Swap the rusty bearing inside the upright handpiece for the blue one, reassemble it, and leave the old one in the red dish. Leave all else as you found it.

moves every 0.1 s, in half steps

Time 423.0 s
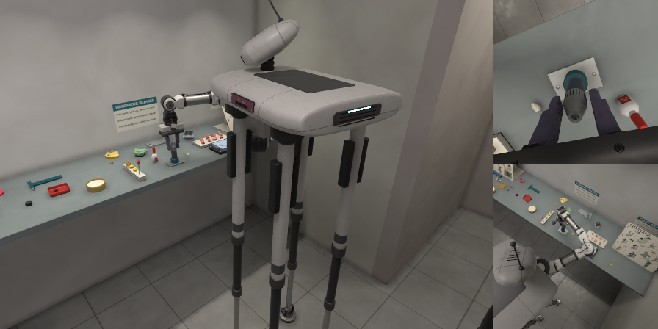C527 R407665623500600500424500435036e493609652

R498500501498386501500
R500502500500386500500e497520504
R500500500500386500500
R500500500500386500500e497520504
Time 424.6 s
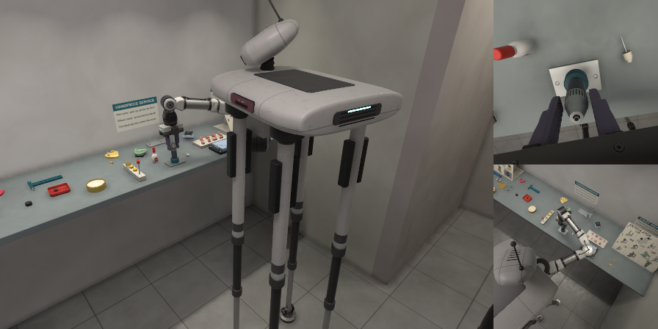C527 R407665623500600499572500570036e491623654

R500500500501386502500e504480498
R500500500500390500500
R500500500500424500500
R500500500500466500500
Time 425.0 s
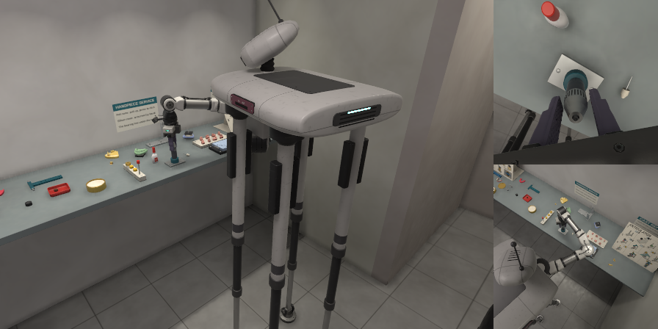C527 R407665623500600500507500600036e491622654

hold
R500500500
R500502500500502500485
hold
hold
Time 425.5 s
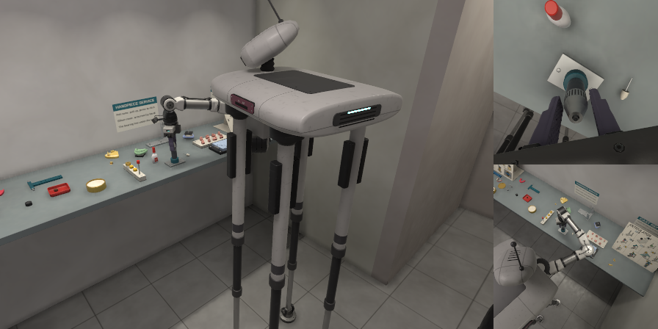C527 R407665623500600500504500600036e491622654

hold
hold
hold
R500500500498502501500
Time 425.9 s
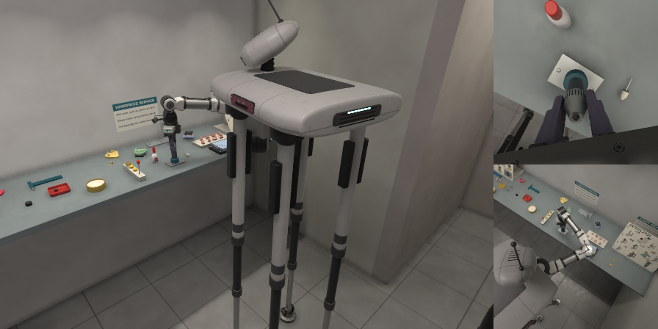C527 R407665623500600500504500600027e491622654

R500500500500536500493e503494501
R500500500500580500504e502484499
R500500500500606500500
R500500500500612500500e504482498
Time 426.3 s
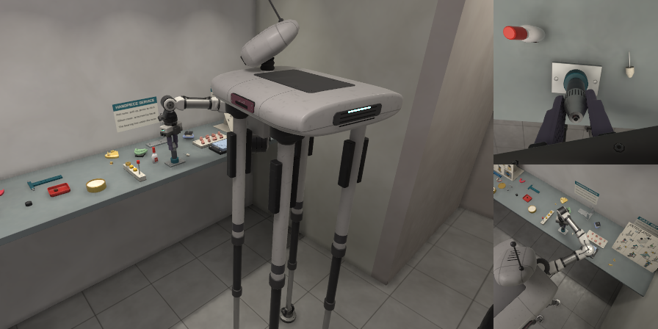C527 R407665623500600500558500581027e492620654

R500500500500612500500
R499500498500612500500e501480497
R499500498499612498500
R499500498499612498500
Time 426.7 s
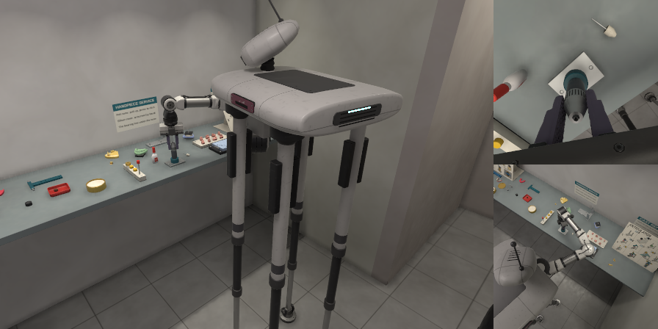C527 R407665623500600500599500514027e492616653

R499500498499612498500e501480497
R499500498502612499500
R499500498502612499500e500474496
R499500498499610498500
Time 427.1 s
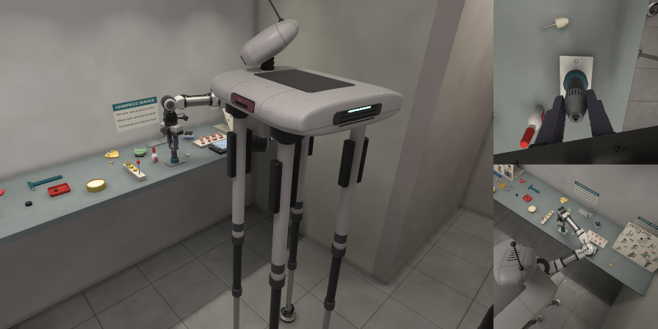C527 R407665623500600500578500438027e493612653

R499500498500590500500e500480496
R497500499500566500500
R497500499500552500500
R497500499500550500500
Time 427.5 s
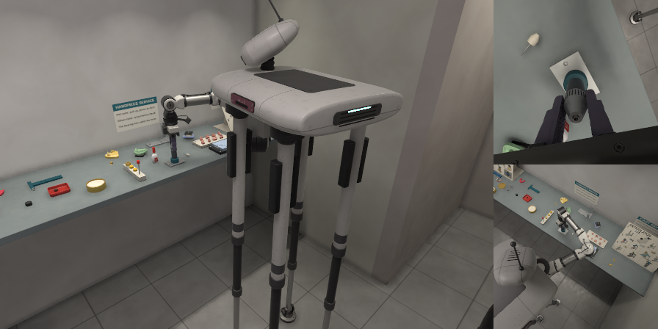C527 R407665623500600500540500409027e493609652

R497500499500548500500e498486496
R497500499500548500500
R497500499500548500500
R500500500500548500500
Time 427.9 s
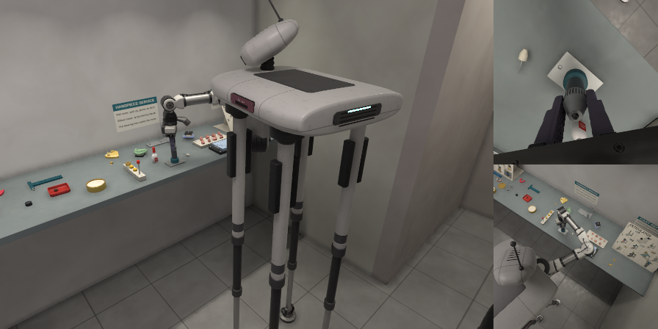C527 R406665623500600500507500400027e493607652

R500500500500534500500e501490497
hold
hold
hold
R500500500500504500500
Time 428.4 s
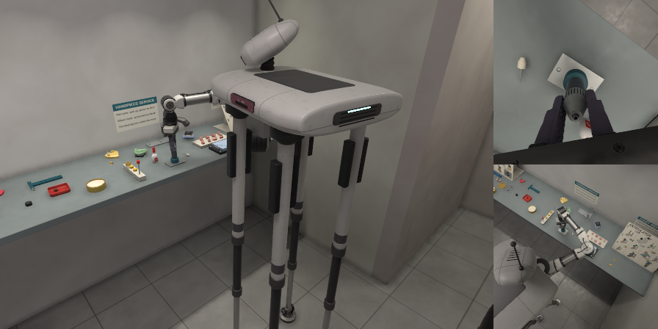C527 R407665623500600500497500400027e493606651

R500500500500520500500
R502500499500538500500
R502500499499546498500e500486496
R500500500499550498500
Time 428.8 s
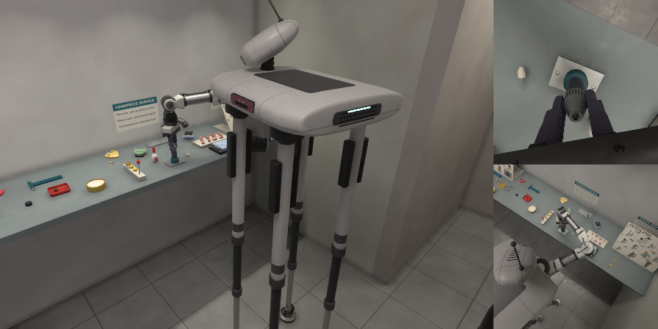C527 R407665623500600500475500403027e494605651

R499500498500550500500
R500500500500546500500
R500500500500530500500
hold
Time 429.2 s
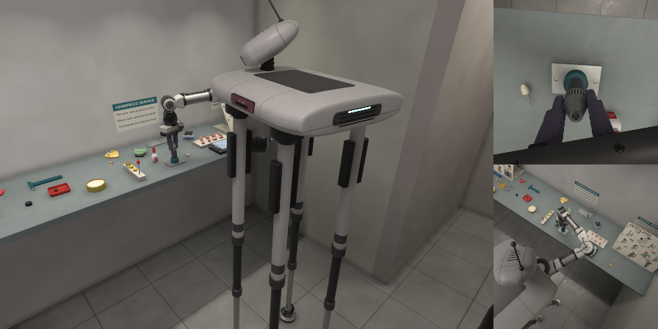C527 R407665623500600500448500415027e493603650

hold
hold
R500500500500504500500
R500500500500520500500e501488497
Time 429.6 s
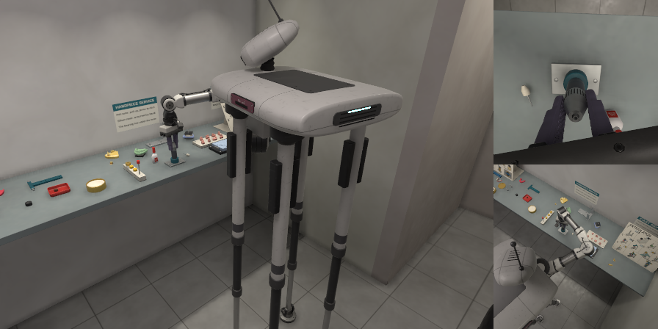C527 R407665623500600500445500417027e493603650

R500500500500538500500
R500500500500546500500
R499500498500548500500e500502500
R499500498500550500500e500516504
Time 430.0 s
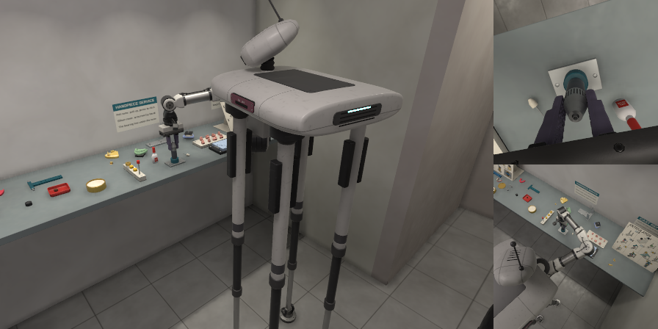C527 R407665623500600500421500438027e494601650

R499500498500546500500
R500500500500530500500
hold
hold
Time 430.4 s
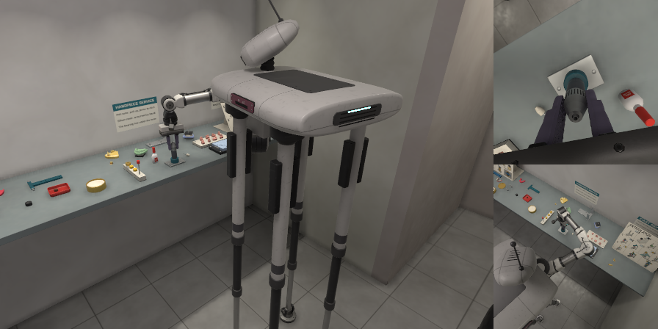C527 R407665623500600500412500453027e494602650

hold
R499500498500504500500
R499500498500520500500
R500500500500538500500
R500500500500548500500
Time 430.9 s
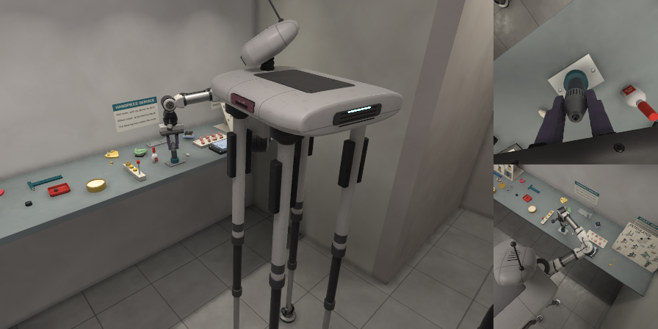C527 R407665623500600500406500465027e494602650

R500500500500548500500
R500500500502550499500
R500500500502546499500e497512504
R500500500500530500500
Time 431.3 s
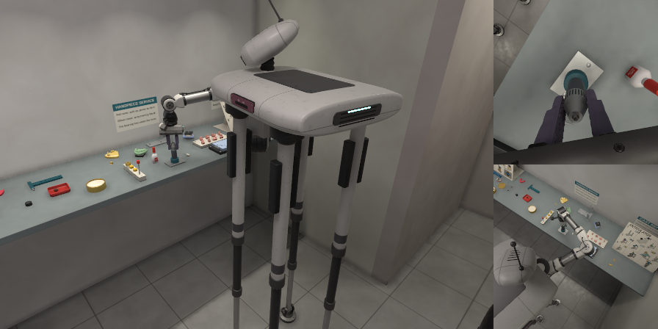C527 R407665623500600500400500495027e494601650

hold
hold
hold
R500500500500504500500
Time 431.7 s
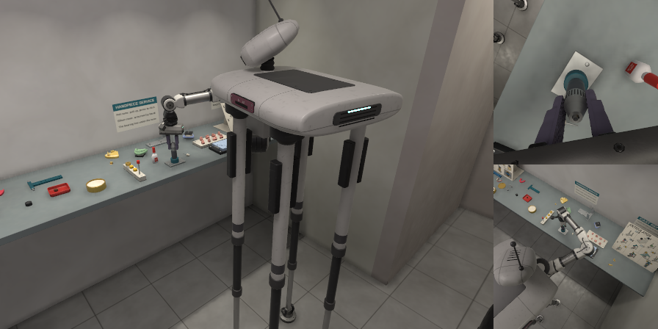C527 R407665623500600500400500504027e494603650

R500500500500520500500
R500502500502536499500
R500502500502546499500
R500502500499548498500
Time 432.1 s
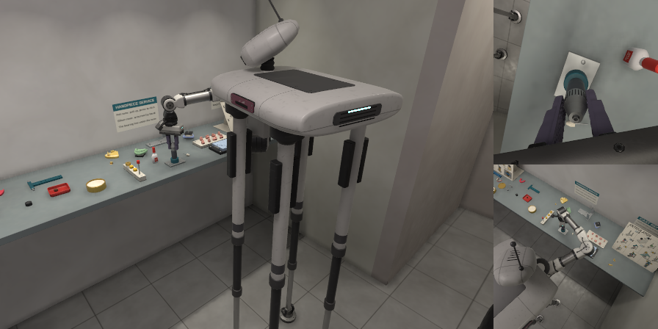C527 R407665623500600500404500529027e494601650

R500500500500490500500e500502500
hold
hold
hold
hold
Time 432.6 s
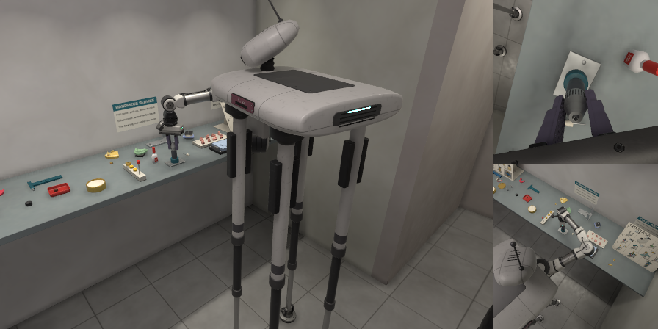C527 R407665623500600500402500520027e494602650

R500500500500510500500
R500500500500522500500
R500500500500530500500
R500500500500530500500
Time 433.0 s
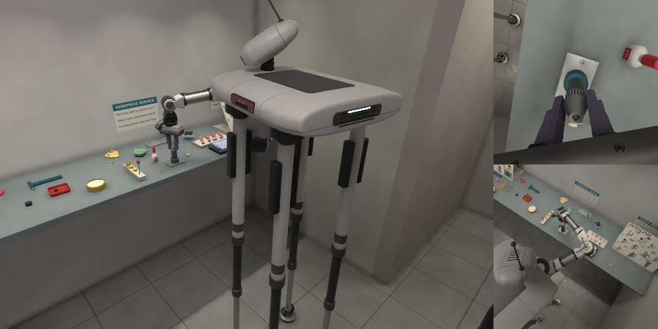C527 R407665623500600500404499529027e494601650

R500500500500520500500
hold
hold
R500500500500502500511
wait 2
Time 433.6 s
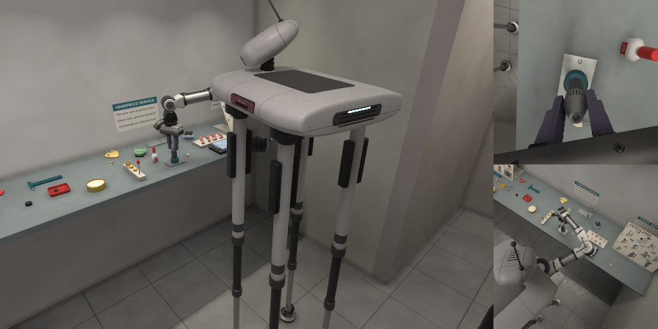C527 R407665623499600500408499540027e494601650

hold
hold
hold
R500498500
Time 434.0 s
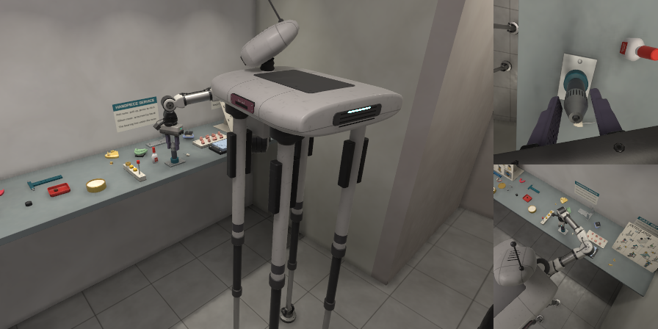C527 R407665623499600500408499540038e494601650

R500484500
R500466500500498500500e500498500
R500454500501492502500e502508504
R499454503501482502500e504506503
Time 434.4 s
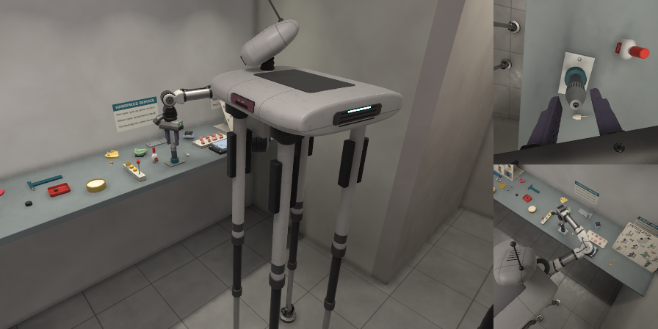C527 R407658623499600501407499536038e494601650

R500462504504460504500
R502472504508440507500
R504480503511428508500
R504484507511424508500e521508505
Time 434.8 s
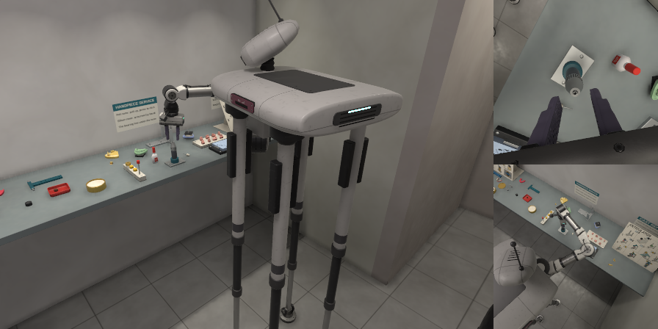C527 R407652624493600505400493493038e497602651

R506488508512424507500e525508505
R509490509517424507500e528512506
R511494508519424506500e528514506
R512498510518424505500e529514506
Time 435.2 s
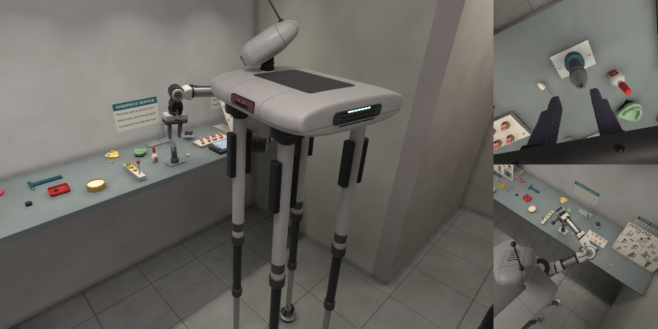C527 R409650626484598510420493441038e502604652

R513500509519424502500e529514506
R514504511522424500500e532518506
R517506512525424501500e536516505
R518510514525426501500e542516504
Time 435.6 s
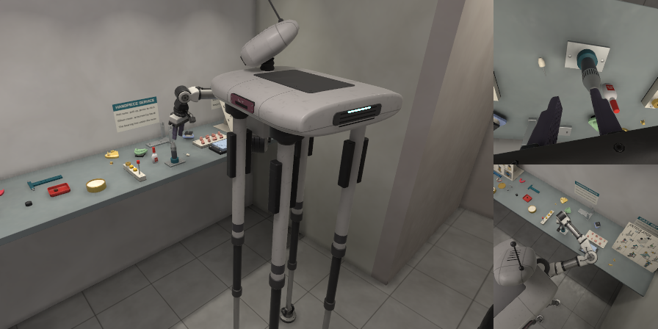C527 R412651628477596515457503410038e509608653

R518510514527426500500
R518514514528428497500
R518514514530428497500
R518516514531428496500e541512498
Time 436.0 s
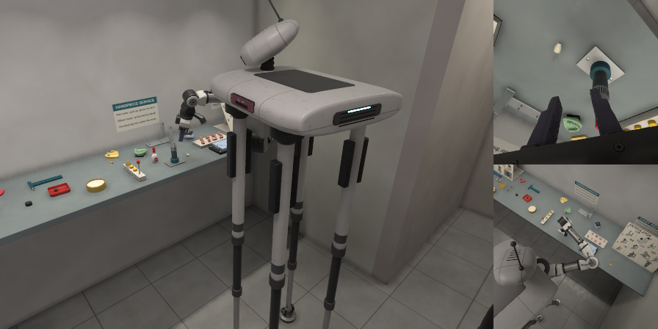C527 R416654631467592520515526405038e517612654

R518518514533428495500
R518520514535430494500
R518522514535432494500
R516522514537432493500e545506491
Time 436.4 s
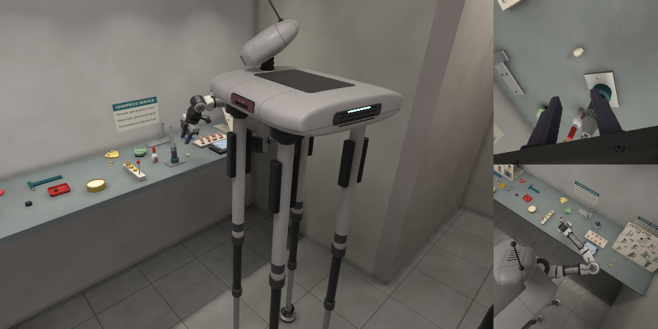C527 R420659634460588525558546433038e527615653

R516520514538432492500e546498489
R516520514540434491500
R513522513542434490500
R512524512544436489500
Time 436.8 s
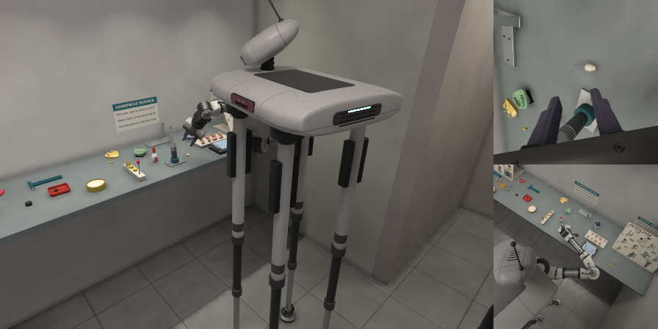C527 R423663637452583529583554484038e536616651

R511522513545436487500
R509520513545438487500e533482486
R506520513547440486500
R504520509549440487500
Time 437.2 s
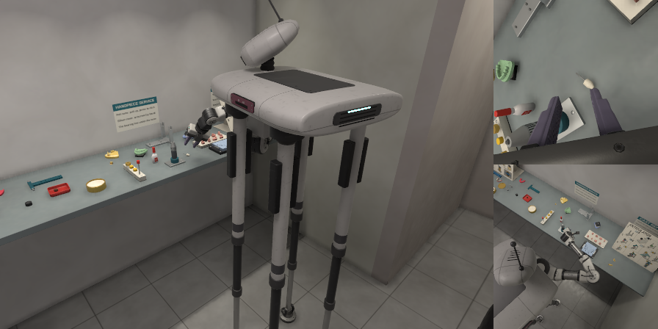C527 R424668640446577534583541538038e542613648

R503518510549442487500
R502518508548444485500
R499514507546450484500
R496512506540458487500
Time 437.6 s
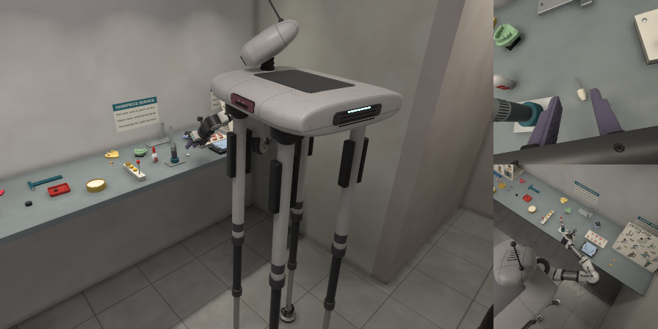C527 R424671642440571537563513577038e544608646

R496508504529470490500
R496506502520480495500
R498502501510490497500
hold
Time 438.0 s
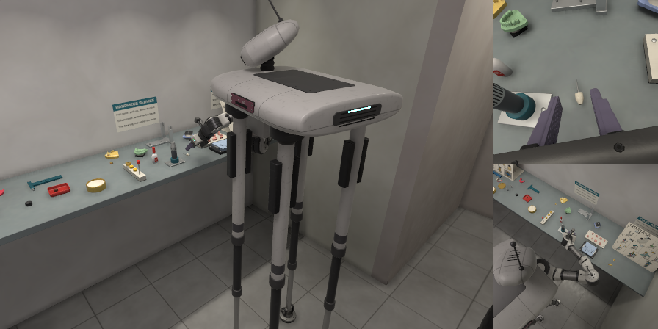C527 R424672642438568538552500585038e544606645

R500500500500500500500
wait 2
R497510504500500500492
R490520507
R485530510500502500500
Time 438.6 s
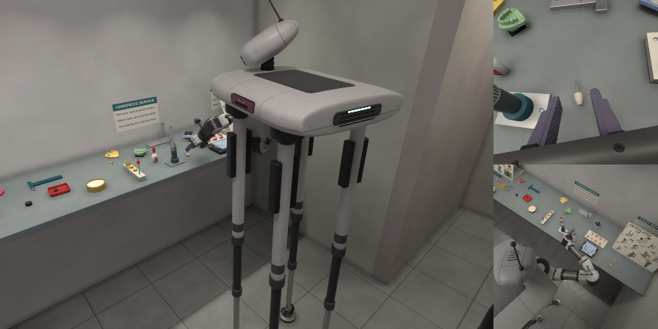C527 R423674643438568538552500585038e543607646

R482536513
R484534512
R485528510
R489522505
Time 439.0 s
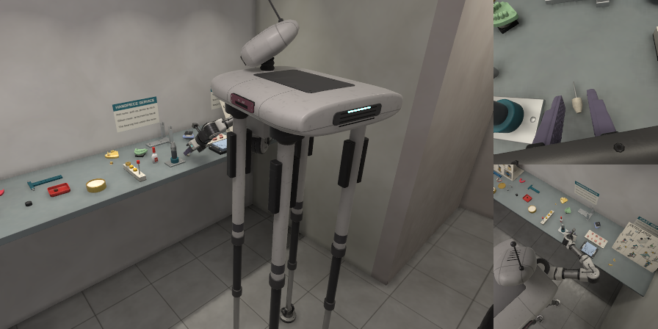C527 R419681645438568539553500585030e538614649

R491514504
R497508504
hold
R500500500
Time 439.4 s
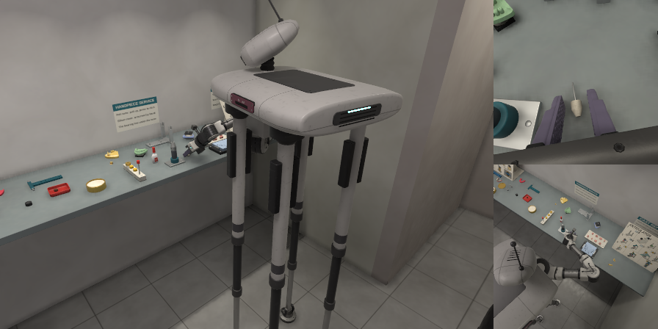C527 R418683646438568539553500585030e537615650

hold
R500500500500500500470
hold
R501500497
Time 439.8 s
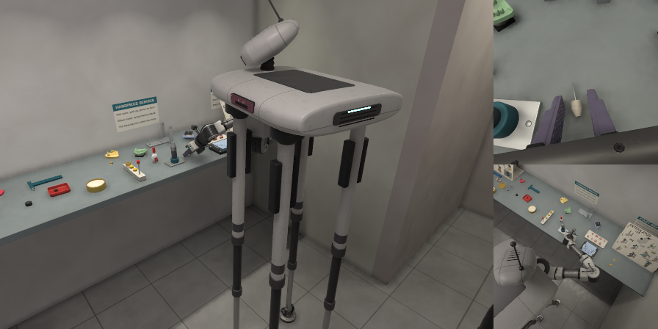C527 R418683646438568539553500585028e537615650

hold
hold
hold
R500496500
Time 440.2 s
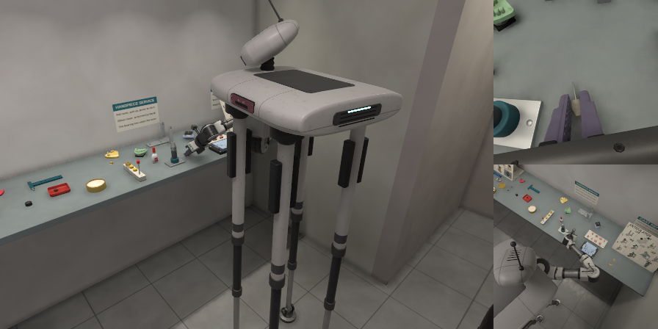C527 R418683646438568539553500585013e537615650

R500486500498504501500
R500476500493508504500
R499472498479520512500
R498472496467534519500
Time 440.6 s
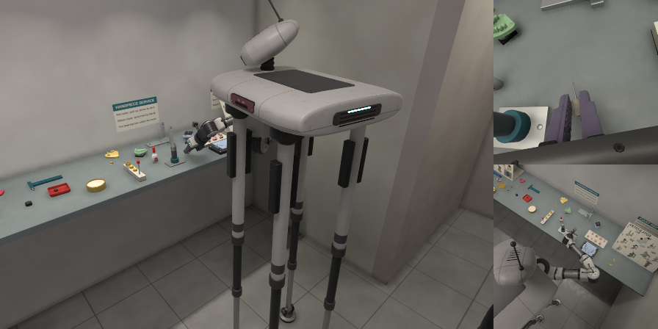C527 R418678645438569538561512578013e538615650

R495468494459544525500
R493462490453550527500
R492458484450552529500
R490456480449552527500
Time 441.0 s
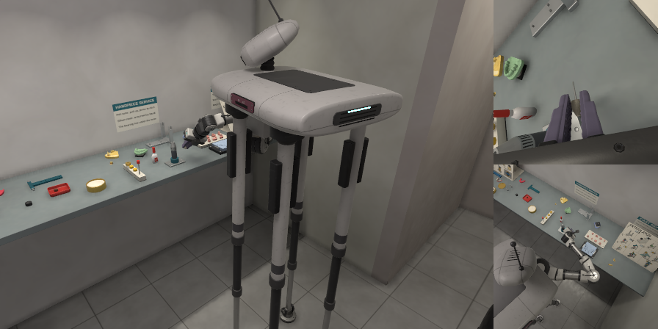C527 R417670643438570536578547542013e540625650

R487454478451552527500e478534511
R486452476451554527500
R487450473451554527500
R487452473449554527500
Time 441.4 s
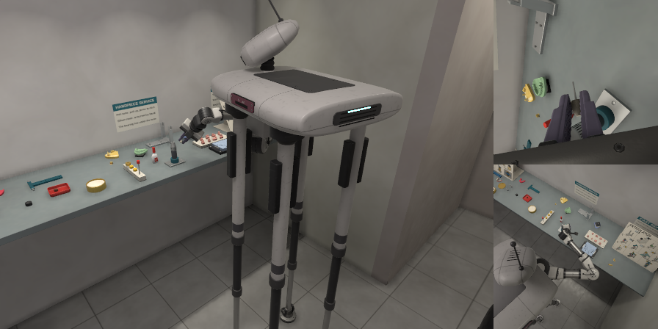C527 R414660637438571535572568490013e534632652

R484454472451554527500
R484456472450554525500
R484458472450554525500e449514510
R485462474450554525500e453510508
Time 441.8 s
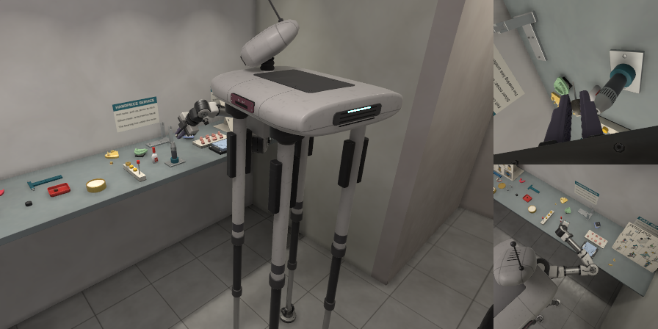C527 R411650631438572533545566440013e524637654

R485466474450554525500
R488472475450554525500
R488478477450554525500
R488484481450556525500
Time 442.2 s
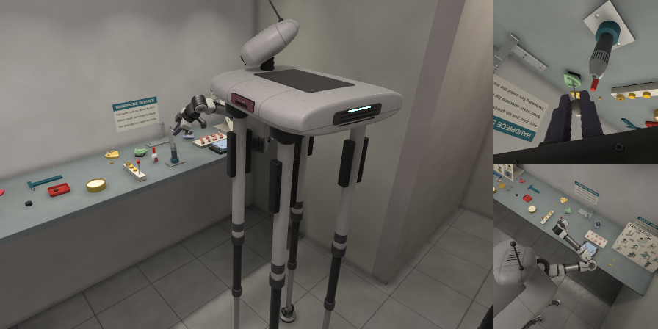C527 R409645626438572530505542409013e514641655

R490492485449556523500
R494498487451554522500e469530495
R496504491458546519500
R497510495465538515500
